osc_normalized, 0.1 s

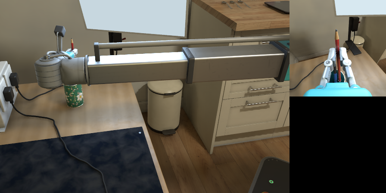R 888 458 964, 48 -87 -12, -88 -48 -1, 6. Camera 226 1038 1329, 46 -71 -54, -84 -55 0

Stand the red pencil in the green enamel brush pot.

[0.000, 0.000, -0.061, 0.000, 0.000, 0.000, 1.00]
